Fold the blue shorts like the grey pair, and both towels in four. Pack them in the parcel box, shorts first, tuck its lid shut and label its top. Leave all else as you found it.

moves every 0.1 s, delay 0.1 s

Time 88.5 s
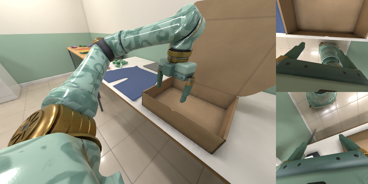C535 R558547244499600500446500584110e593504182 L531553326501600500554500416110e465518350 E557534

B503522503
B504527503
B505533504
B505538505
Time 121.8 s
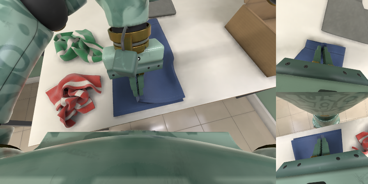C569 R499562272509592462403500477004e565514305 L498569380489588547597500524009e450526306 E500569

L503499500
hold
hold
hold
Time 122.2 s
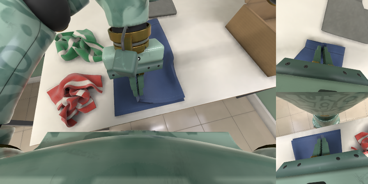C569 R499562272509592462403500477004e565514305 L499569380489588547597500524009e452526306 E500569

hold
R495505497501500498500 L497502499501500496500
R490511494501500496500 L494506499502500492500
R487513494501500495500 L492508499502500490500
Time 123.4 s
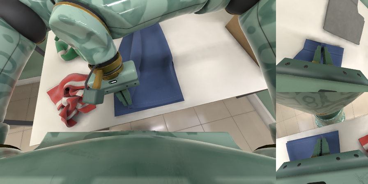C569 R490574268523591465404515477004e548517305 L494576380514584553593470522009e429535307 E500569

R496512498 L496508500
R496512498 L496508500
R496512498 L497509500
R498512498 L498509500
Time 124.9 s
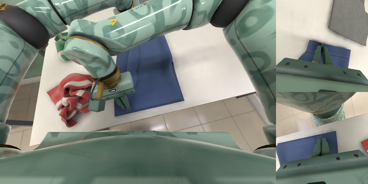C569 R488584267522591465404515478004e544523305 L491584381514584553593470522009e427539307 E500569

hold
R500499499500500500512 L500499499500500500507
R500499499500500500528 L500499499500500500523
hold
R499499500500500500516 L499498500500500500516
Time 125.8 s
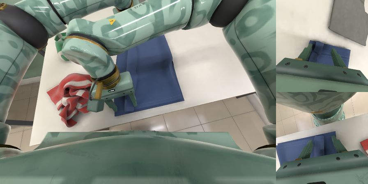C569 R487584267523591465404515477064e544523305 L491583381514584552593470522064e427539307 E500569

hold
hold
R501500501499500504500 L501500499499500505500
R501502502499500507500 L502501499498500511500
R502502502498500508500 L503501499498500513500
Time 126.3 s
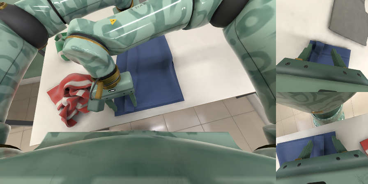C569 R487584267522591465404515477064e545524306 L491583381514584552593471522064e428538307 E500569

R500502501498500508500 L501501499497500513500
R498502501498500508500 L499501499497500513500
R498501500498500508495 L498500499497500512497
R498500499 L497499498499500508500
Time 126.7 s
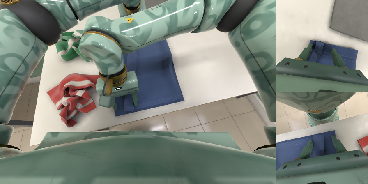C569 R487585268511592463403502477064e552527307 L491584381497587548597490523064e439536308 E500569

R496500499500500502495 L496500498500500503496
R492500498 L492500498
R490500497500500500495 L489500497500500500497
R488500496 L487500496
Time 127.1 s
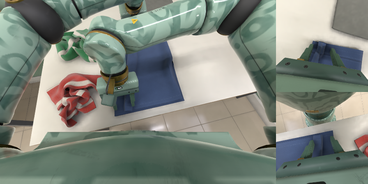C569 R485585268505592461403496477054e553529307 L489584380489588547597500523058e440535308 E500569

R487500496500500500495 L486500496500500500496e484496500
R486500497 L485500495
R486500496500500500495 L484499495499500500497
R486500496 L484499496
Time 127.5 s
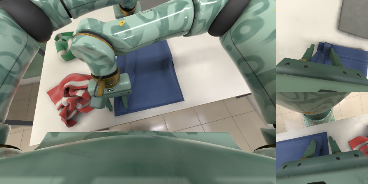C569 R480585266505592461403496477044e547529306 L483584378489587547597500523051e433534307 E500569

R488500496501500500495 L485499496500499500497
R491499497 L487499496
R492499498 L489498497500500500500
R494495499 L491495497
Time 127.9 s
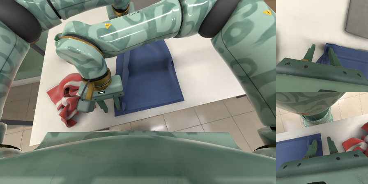C569 R474585265506592462403496477034e541529305 L477584377489588547597500523045e426534307 E500569

R496490499 L493491497
R497484499 L495485497
R498478499 L495480496
R498474500 L495476496
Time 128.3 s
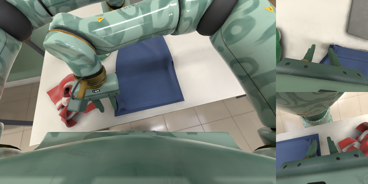C569 R472581265506592462403496477034e539527305 L473580376489588547597500523045e422532306 E500569

R498474500 L496475496
R499483499 L498484497
hold
hold
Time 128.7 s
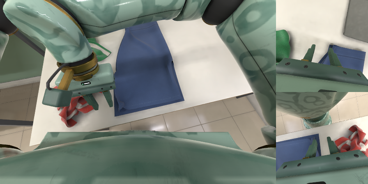C569 R472572265505592462403496477034e539521304 L472572374489588547597500523045e420527306 E500569

hold
hold
B501493505
B504480514
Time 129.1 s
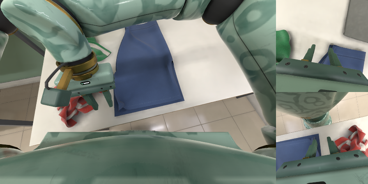C569 R472572265506592462403496477034e539521304 L472572374489588547597500523045e420527306 E500569

B508467522
B510456529
B512448536
B514443539
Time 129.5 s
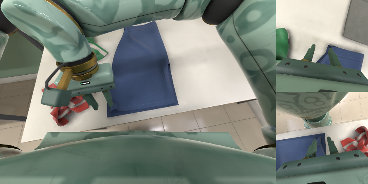C569 R472572265506592462403496477034e539521304 L472572374489588547597500523045e420527305 E500569

B514442539
B512446536
B510453532
B508463525
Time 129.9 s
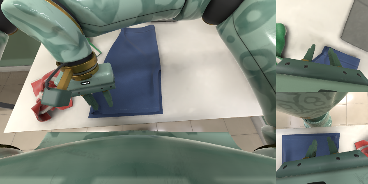C569 R472572265505592462403496477034e538521304 L472572374489588547597500523045e420527305 E500569

B506476516
B503489507
hold
hold
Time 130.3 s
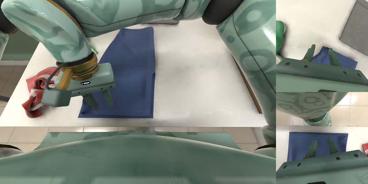C569 R472572265505592462403496477034e539521304 L472572374489588547597500523045e420527305 E500569

hold
hold
hold
hold
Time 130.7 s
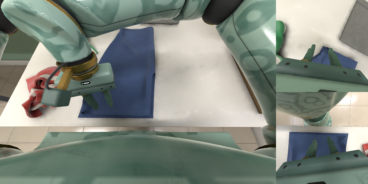C569 R472572265506592462403496477034e539521304 L472572374489588547597500523045e420527305 E500569

R511496508502507499500 L501497499500504500500
R522493516503515498503 L501496499499508500500
R527493519503517498500 L502496500499509500500
R526493520504517498500 L502496500500510500500
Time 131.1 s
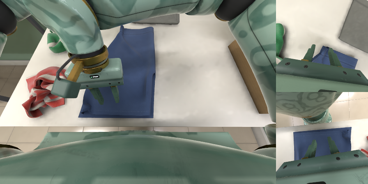C569 R478570269502593464400498491037e545520305 L472571374492588547599500516045e419528305 E500569

R525494521504517498500 L501496499500510500500
R524494521503517498503 L501496499499509500503
R524495522503517497500 L502497499499509500500
R523496522504517497500 L502497499499510500500
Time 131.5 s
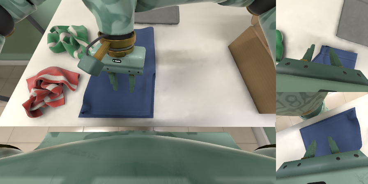C569 R489568279496595469401501517040e561518306 L472569374499588547600500501048e417528305 E500569

R522496522504517497500 L501498499499510500500
R521496523504517497503 L501498499500509500500
R520497524504517498500 L501498499500509500500
R519497524504517498500 L501498499499509500500
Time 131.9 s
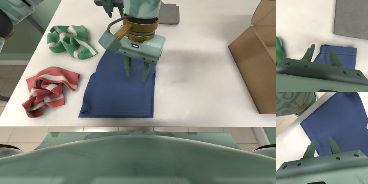C569 R498566289492597476409503542043e574516304 L473569374506589546599501486048e415530304 E500569

R518497524503517497500 L502498499499509500500
R517498524503517497504 L502499499499509500500
R515498525504517498500 L501499499499510500500
R513498525504517498500 L501499499500510500503
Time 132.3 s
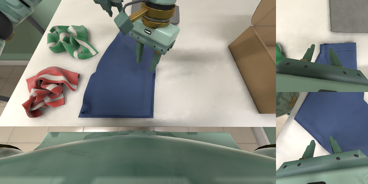C569 R506566300490598483424504565047e582514302 L474568374512590543596500473048e414531304 E500569

R512499526504517497500 L501499499500509500500
R510499526504517497503 L501499499499509500500
R508499526505517498500 L502499499499509500500
R506499526504517498500 L502499499499509500500
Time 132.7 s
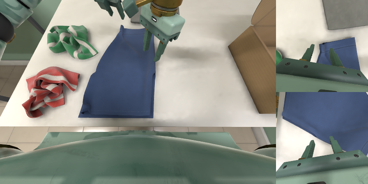C569 R510565310490599490441502580050e586513300 L474568374517590540592500460051e413532303 E500569

R504500526502517501500 L502499499499508499500
R503500526499516504500 L502500499499507498500
R502501527498516505500 L502501500499507498500
R502502527499516505500 L503501500498506498500
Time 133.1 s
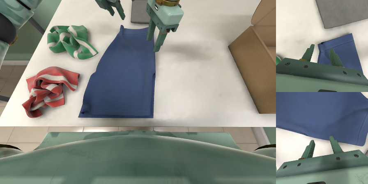C569 R512565324486599495466500594050e587514300 L475568374524590536585498448051e413533303 E500569

R501503527499516506500 L504501500498506498500
R501503528499516506500 L504501500499507498500
R501503528498516505500 L504503500499507498500
R501504529499515505500 L504503501499506498500
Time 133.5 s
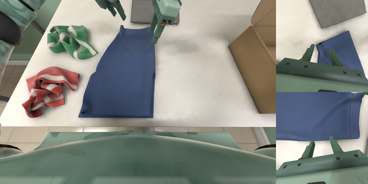C569 R513567336477597496490502599050e587519301 L477569374530590531580494440051e414535304 E500569

R501505530499516506500 L505503501498506498500
R501505530499516506500 L505504501498506499500
R500506531499516506500 L505504502499506499500
R499507531499516506500 L506504502499507498500
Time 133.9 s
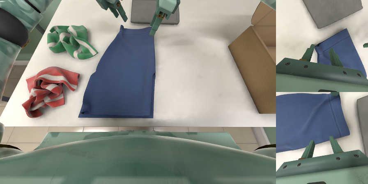C569 R513569350468595500514505599050e585523302 L479571375535590526573491433051e416537304 E500569

R500508532498516505500 L506505502499507498500
R500507533499516505500 L506505502498506498500
R500507533499516506500 L506505502498506498500
R499508533499516506500 L506505502499506498500
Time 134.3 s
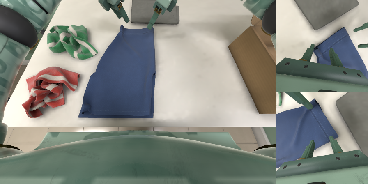C569 R513572362462593504534510593050e580527304 L481574376539590520567487427051e421538305 E500569

R499509534499516505500 L506505502499506498500
R498507532499515505500 L505505502499506499500
R499504519500509503500 L503503501499504499500
R499501507
